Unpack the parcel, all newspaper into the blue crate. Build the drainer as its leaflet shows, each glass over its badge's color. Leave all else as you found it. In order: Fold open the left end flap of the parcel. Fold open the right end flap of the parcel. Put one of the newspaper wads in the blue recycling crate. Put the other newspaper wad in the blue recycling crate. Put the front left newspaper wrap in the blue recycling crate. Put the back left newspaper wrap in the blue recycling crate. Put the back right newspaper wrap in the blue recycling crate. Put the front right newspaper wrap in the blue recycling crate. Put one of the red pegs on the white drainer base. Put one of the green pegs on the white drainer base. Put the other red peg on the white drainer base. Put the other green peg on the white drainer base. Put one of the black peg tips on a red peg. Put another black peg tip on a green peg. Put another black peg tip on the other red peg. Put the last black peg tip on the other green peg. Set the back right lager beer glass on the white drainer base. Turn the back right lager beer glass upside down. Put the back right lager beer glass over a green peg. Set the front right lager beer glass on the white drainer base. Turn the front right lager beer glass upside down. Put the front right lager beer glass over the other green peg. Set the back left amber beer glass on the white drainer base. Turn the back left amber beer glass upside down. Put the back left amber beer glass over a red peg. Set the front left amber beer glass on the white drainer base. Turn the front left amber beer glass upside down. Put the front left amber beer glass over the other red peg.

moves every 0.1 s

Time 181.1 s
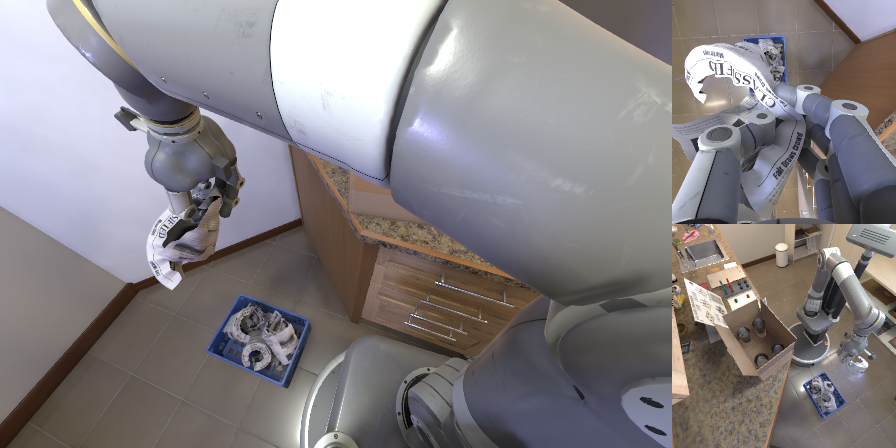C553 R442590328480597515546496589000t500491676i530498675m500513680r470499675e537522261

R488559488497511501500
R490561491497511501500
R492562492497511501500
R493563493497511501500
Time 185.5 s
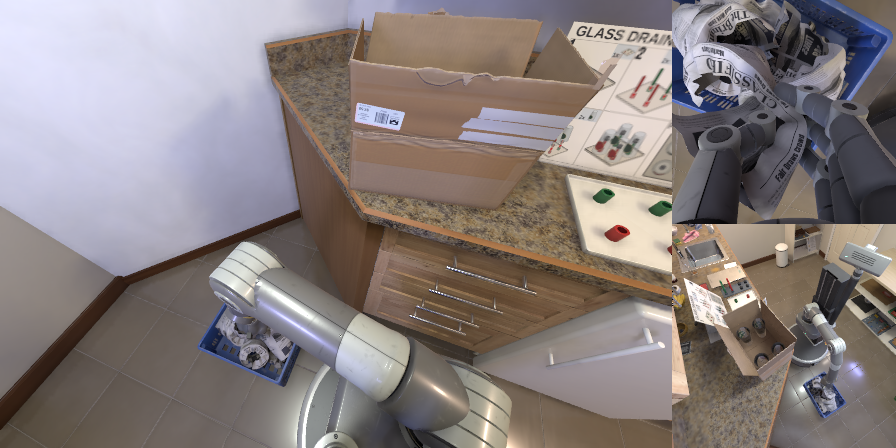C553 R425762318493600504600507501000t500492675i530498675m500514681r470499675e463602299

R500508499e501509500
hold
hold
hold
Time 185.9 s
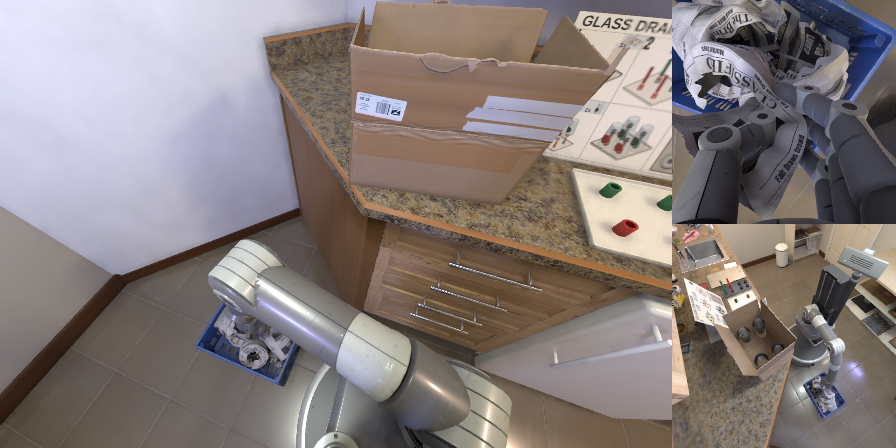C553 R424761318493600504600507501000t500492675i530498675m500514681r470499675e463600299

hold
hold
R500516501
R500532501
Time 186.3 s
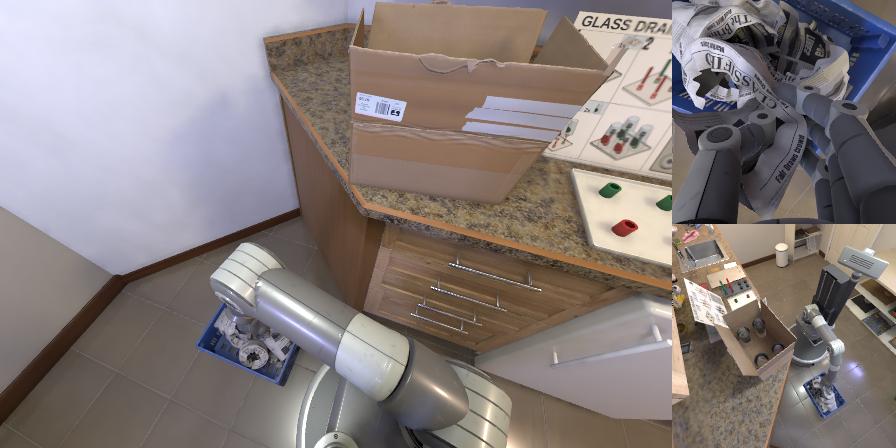C553 R424766318493600504600507501000t500492675i530498675m500514681r470499675e463603299

R501539500
R500537500500499500500
R500537500
R500535500
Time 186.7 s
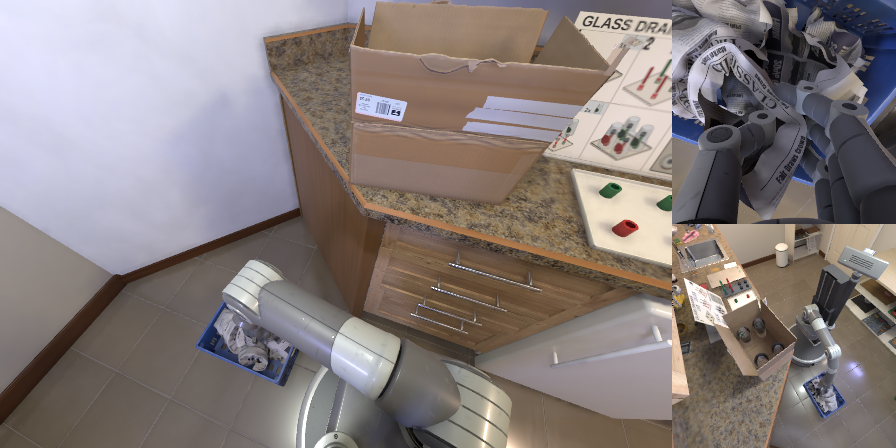C553 R424782319494600504600506502000t500492675i530498674m500514681r470499675e462620299

R501522499
hold
hold
hold
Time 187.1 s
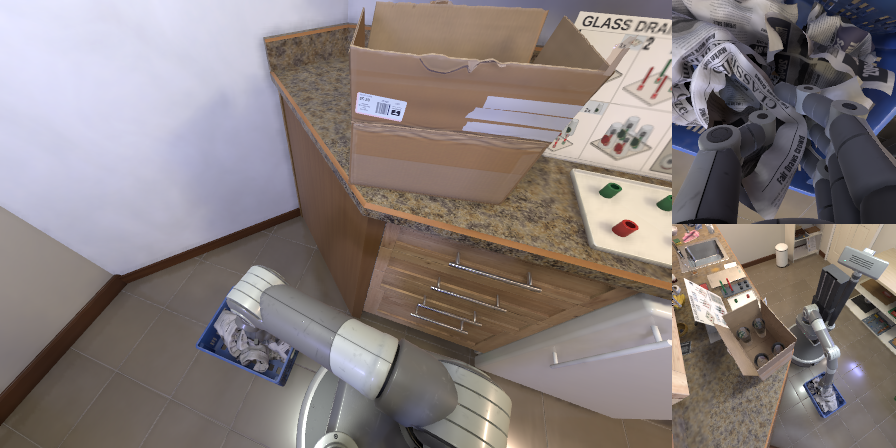C553 R425786318493600504600507502000t500492675i530498674m500514681r470499675e462625299

R500500500
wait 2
Rt500508495i500507502m500491496r500506501
Rt500477503i500529507m500517501r500528506
Rt500453503i500559505m500545499r500557504
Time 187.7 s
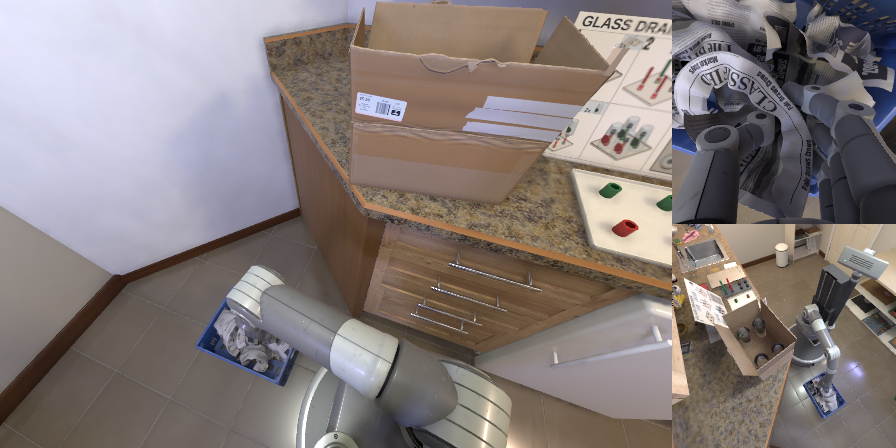C553 R425786318493600504600507502011t500485676i530513679m500519680r470513679e462625299

Rt500446502m500544500r500551503
Rm500536497r500534499
Rt500474497i500521497m500523496r500521497
Ri500513498m500512498
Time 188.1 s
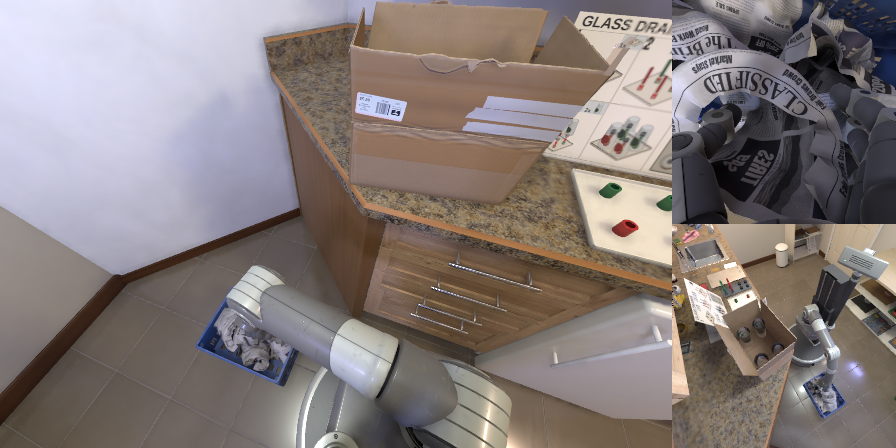C553 R425786318493600504600507502103t500437677i530560679m500564678r470560679e462625299

Rm500504499
Rr500504499
hold
hold
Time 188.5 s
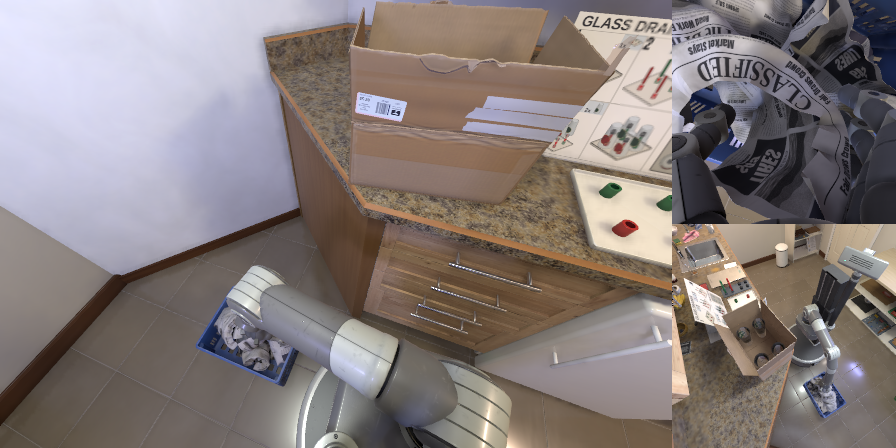C553 R425786318493600504600507502110t500433676i530566678m500566678r470565678e462625299

hold
hold
hold
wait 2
R500481500
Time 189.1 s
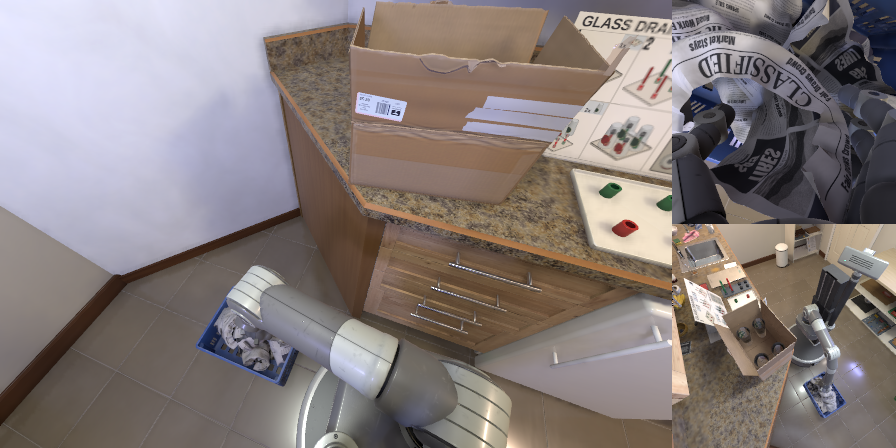C553 R425785318493600504600507502110t500433676i530566678m500566678r470566678e462625299

R500461500
R499453501
R500455500
R500455500
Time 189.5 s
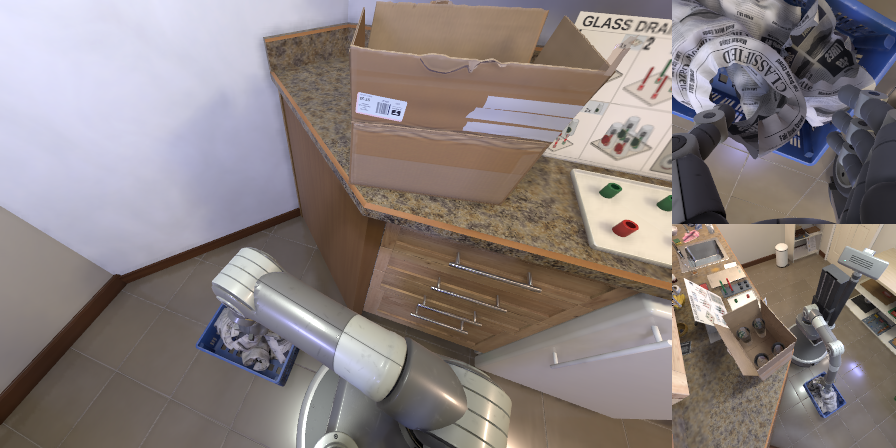C553 R424765318493600504600507502110t500433676i530566678m500566678r470566678e462607299

R500455500e509458500
R500455500
R500458500
R500475500
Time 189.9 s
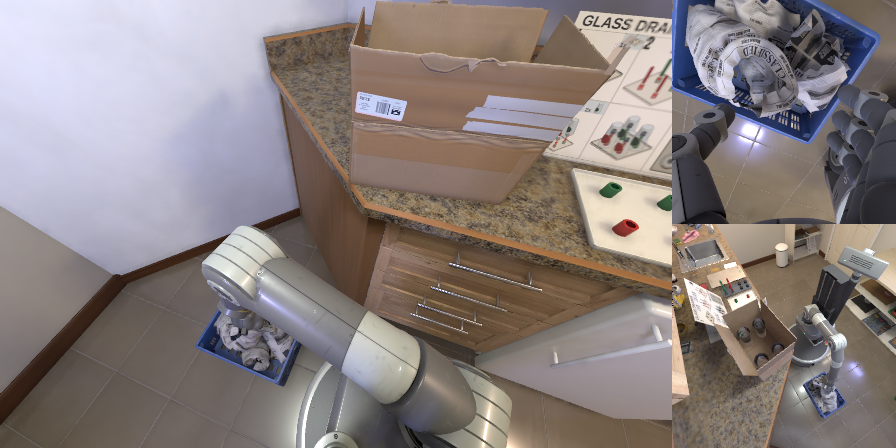C553 R424746319492600504600508502110t500432676i530566678m500566678r470566678e466589298

hold
R501501500
hold
hold
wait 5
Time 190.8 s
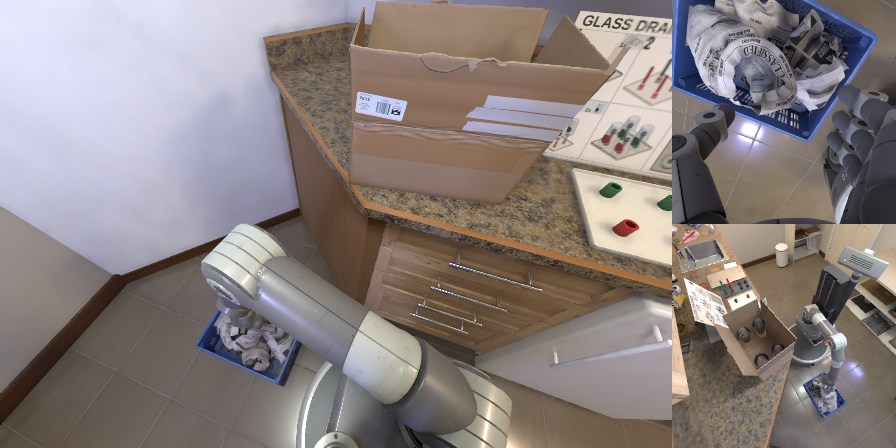C553 R425746318493600504600507502110t500432676i530566678m500566678r470566678e467587297

R500502500
R500508500e501508501
R500516500e501516501
R500520500e500520500
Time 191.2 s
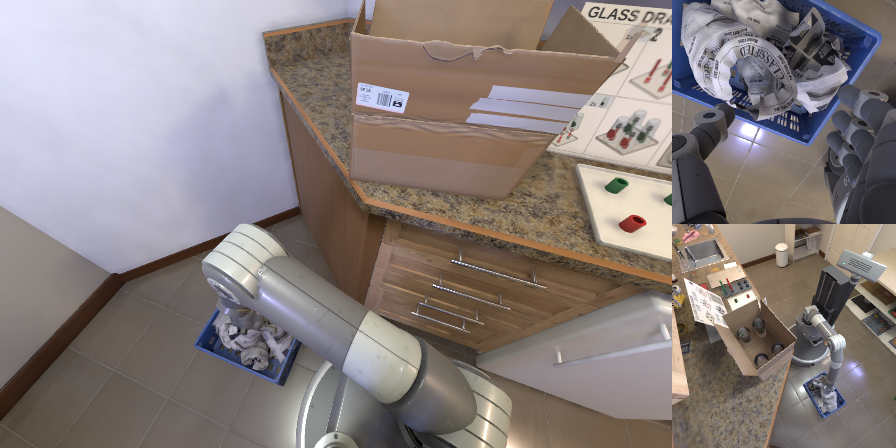C553 R425746318493600504600507502110t500432676i530566678m500566678r470566678e467586298

R500518500e500519500
R500514500e501514500
Re501506500
hold
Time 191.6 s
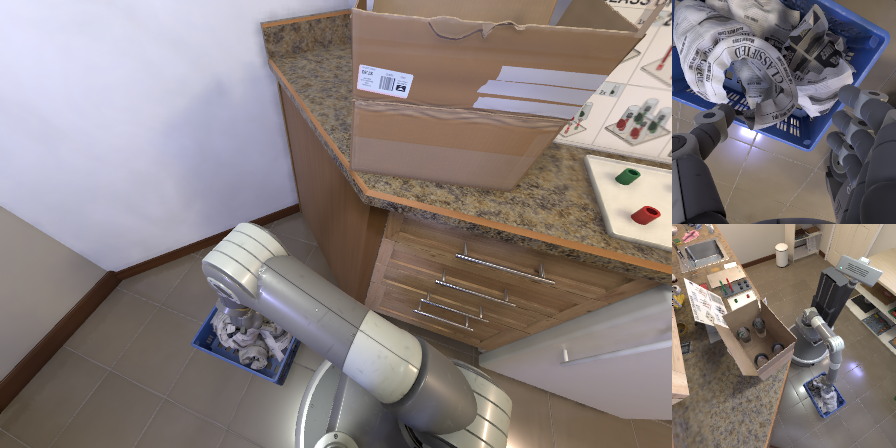C553 R424745318493600504600507502110t500432676i530566678m500566678r470566678e467587298

hold
hold
hold
R495504501t500507500i500496500m500495500r500495500
R489508503t500514500i500489500m500488500r500488500
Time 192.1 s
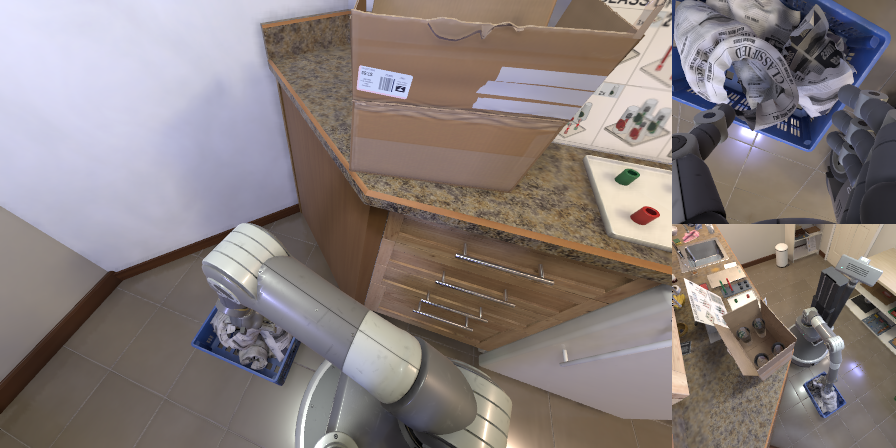C553 R423746319493600504600507502108t500433676i530565678m500565678r470565678e466588298

R486510503t500513500i500489500m500488500r500488500
R486509503t500508500i500489500m500488500r500488500
R487510503i500495500m500495500r500495500
R486509504t500503500i500495500m500495500r500495500
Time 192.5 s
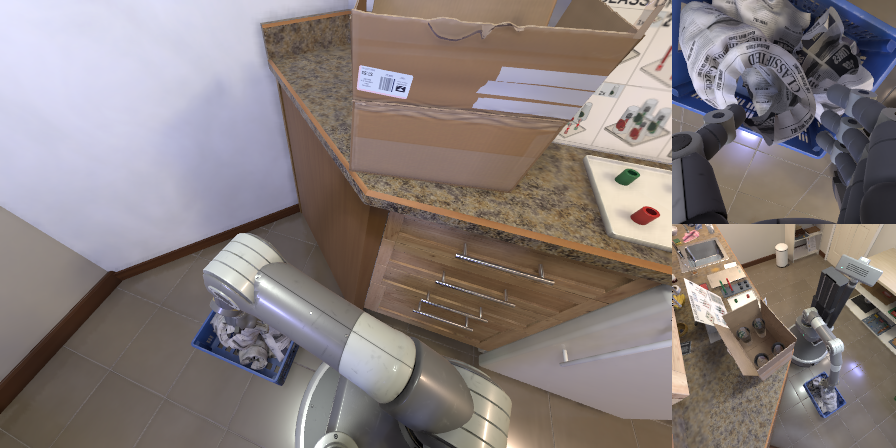C553 R417751320493600504600507502083t500445676i530553678m500551678r470551678e464595297

R487509503t500505500i500495500m500497500r500497500
R487510503t500501500m500495500r500495500
R488513503t500502500m500498500r500498500
R491516503t500504499i500498500m500498500r500498500
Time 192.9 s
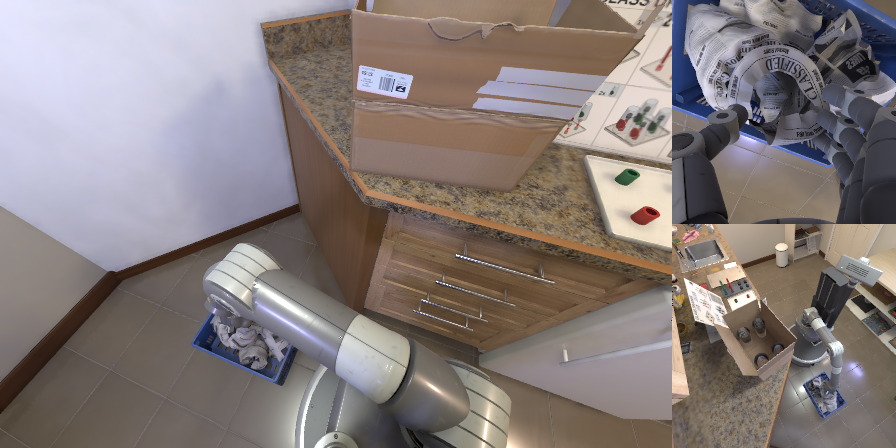C553 R412756321494600504600506502077t500447676i530549678m500548678r470548678e462602297

R495523502t500511499i500495500m500495500r500495500
R499531500t500501500i500499500m500499500r500499500
R500534500t500499500i500501500m500501500r500501500
R500533500m500503500r500503500
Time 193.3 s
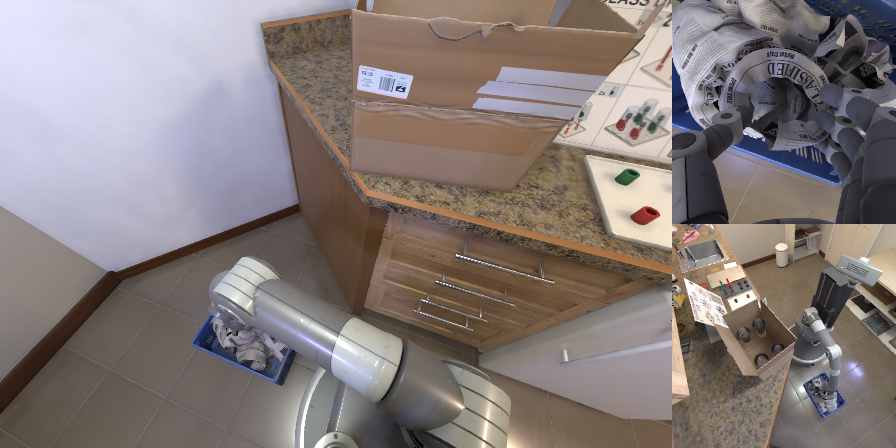C553 R410768322494600503600506502071t500452676i530546678m500546678r470546678e461615297

R500533500
R500534500m500502500
R500534500
R500534499
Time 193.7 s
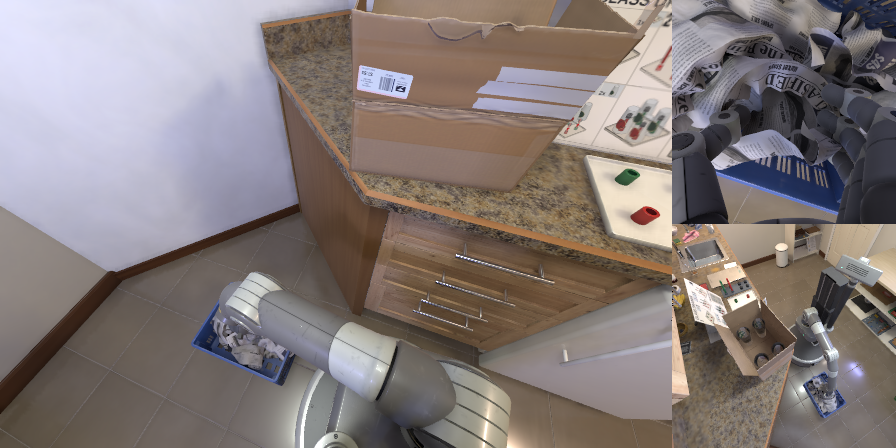C553 R410783322494600503600506502075t500450676i530548678m500548678r470548678e461630297

R500534499
R500528500
R500500500
R500471500e496466507
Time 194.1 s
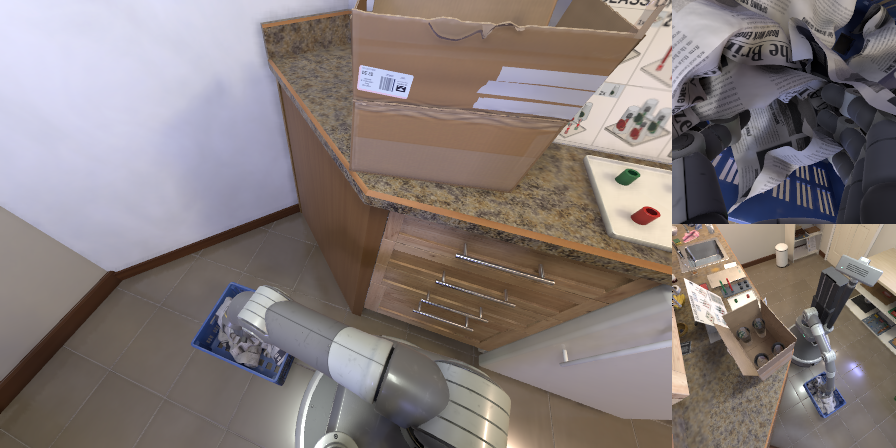C553 R411792322494600503600506502075t500450676i530548678m500549678r470548678e463640295

R499457500
R500457500m500499500
R500456500
R501456501
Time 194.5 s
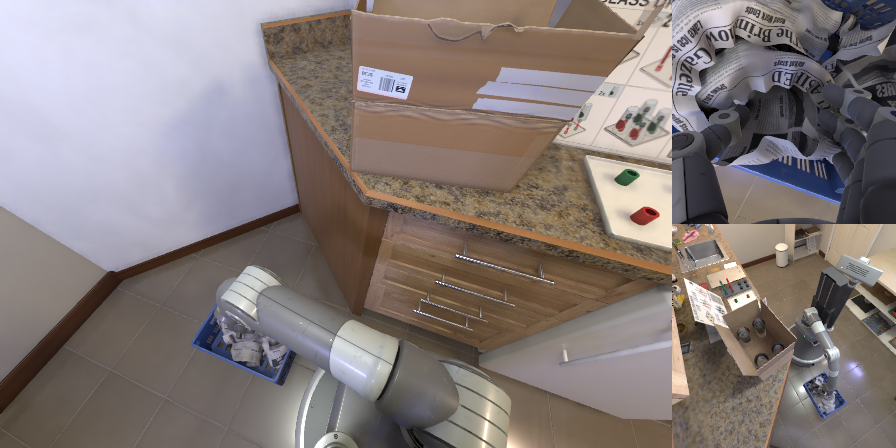C553 R410774322492600504600507502075t500450676i530548678m500549678r470548678e461619297

R500457501
R500457500
R500457500
R500461500
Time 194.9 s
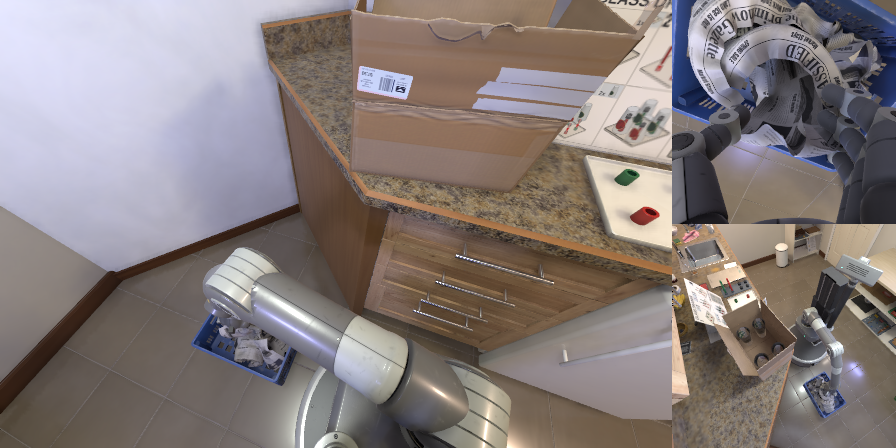C553 R410754322493600504600507502075t500450676i530548678m500548678r470548678e462601296

R500476500
hold
hold
R500500500
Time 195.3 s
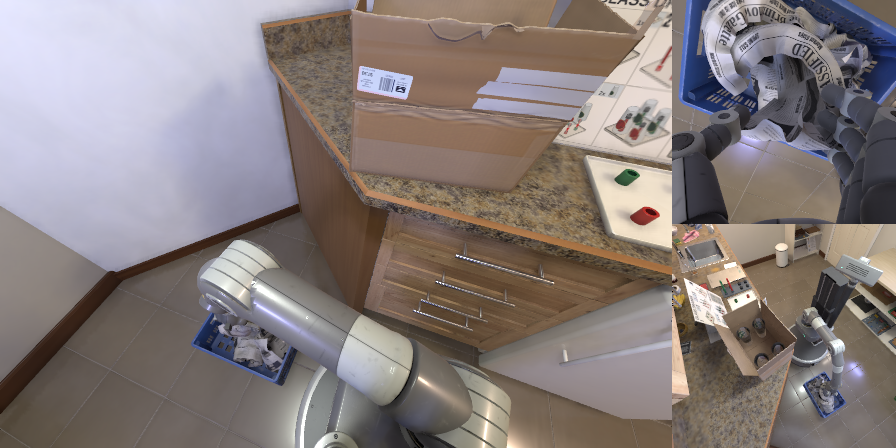C553 R410749322493600504600507502075t500450676i530548678m500548678r470548678e463596296

hold
hold
hold
hold
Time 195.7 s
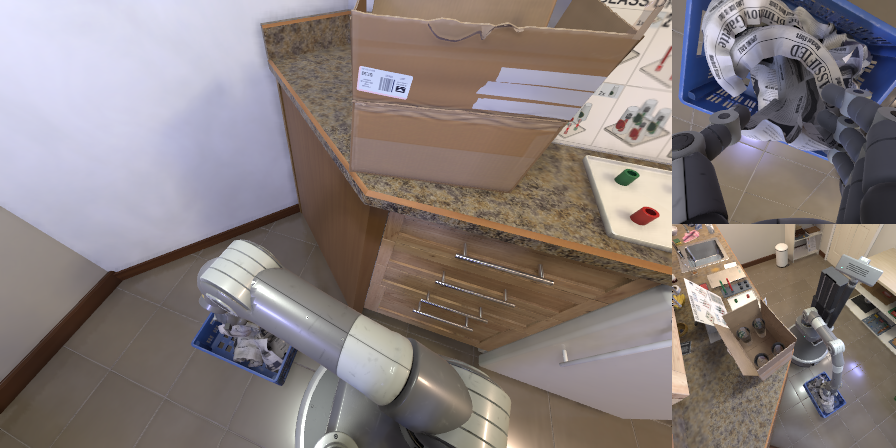C553 R410748322493600504600507502075t500450676i530548678m500548678r470548678e463596296

hold
hold
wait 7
R508500500
R515501500
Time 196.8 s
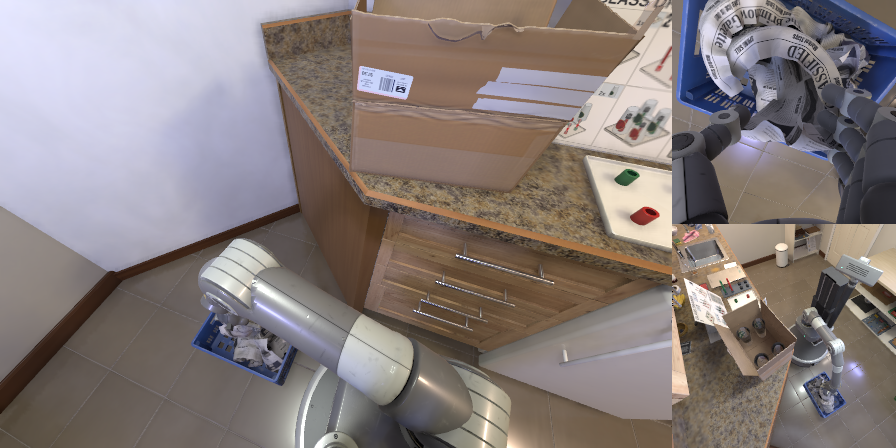C553 R413749322493600504600507502075t500450676i530548678m500548678r470548678e463595296

R518501500
R517500501
R511500501
hold
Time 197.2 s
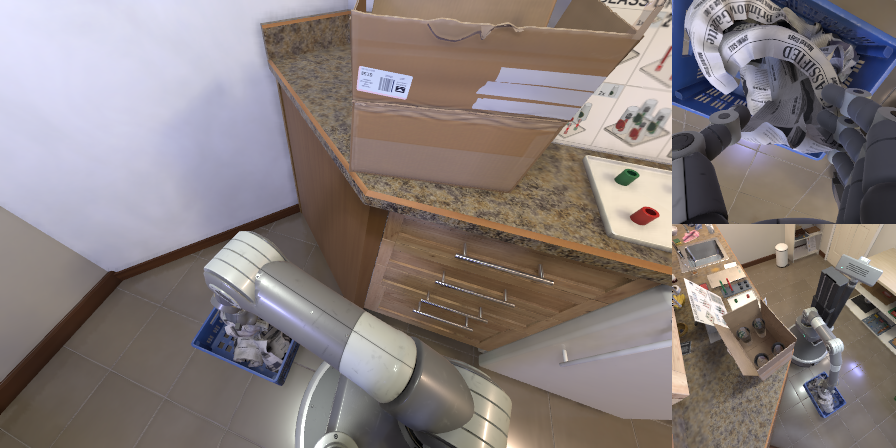C553 R418749322493600504600507502075t500450676i530548678m500548678r470548678e465593298

hold
hold
hold
hold
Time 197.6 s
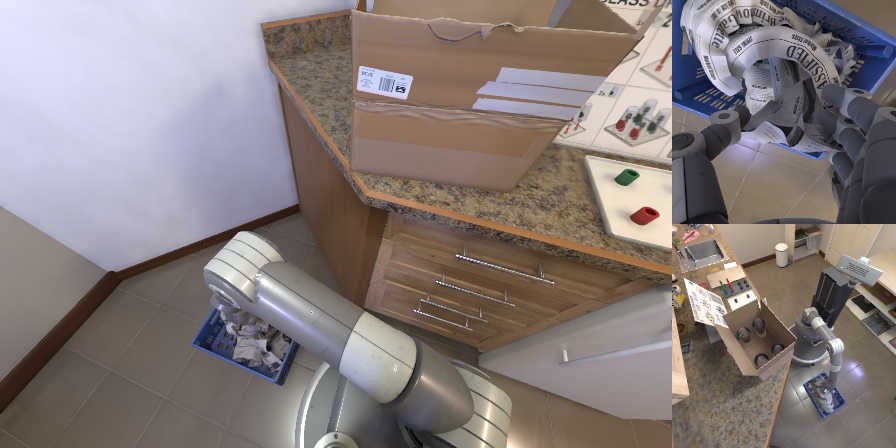C553 R418749322493600504600507502075t500450676i530548678m500548678r470548678e465593298

hold
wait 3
R488499497500500501500e499503500
R476498495500500502500
R471498495501500502500
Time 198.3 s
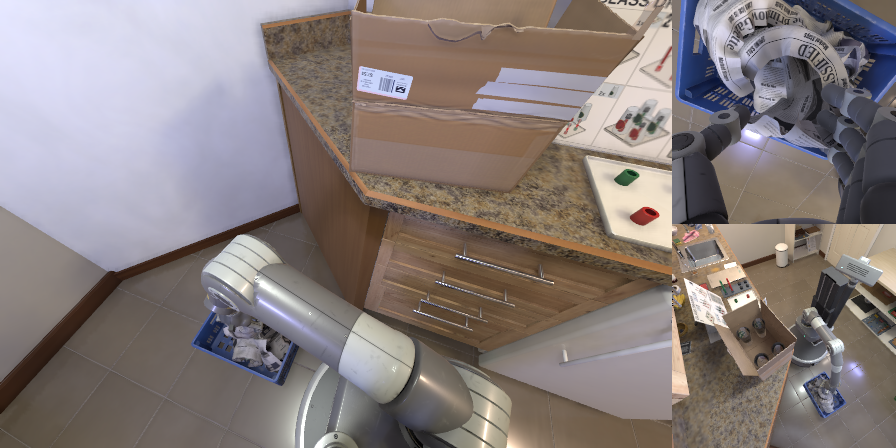C553 R412749321492600504600508502075t500450676i530548678m500548678r470548678e464594297

R471498495501500502500
R472498495501500502500
R472499495501500502500
R472498495501500503500
